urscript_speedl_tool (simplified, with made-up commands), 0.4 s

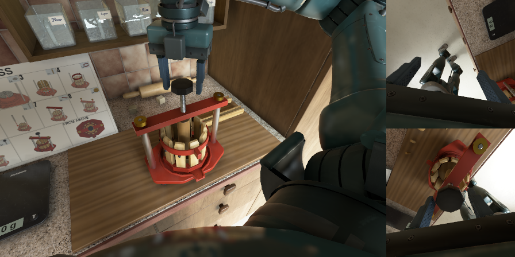R -23 211 350, 0 100 1, 97 0 -24, 64. L -377 167 -54, 0 100 0, 21 0 98, 110. Base. Head -38 45. Camera 1411, 0 70 71, 100 0 0

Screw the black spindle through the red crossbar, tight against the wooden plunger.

right: speedl(in_tool([0.001, 0.002, -0.001, 0.01, 0.00, -0.08]), a=5)
right: rq_move(113)
left: speedl(in_tool([0.000, 0.000, 0.000, 0.00, 0.00, 0.00]), a=5)
left: rq_move(0)
set_base([0.000, 0.000, 0.000])
set_head([0.00, 0.00])
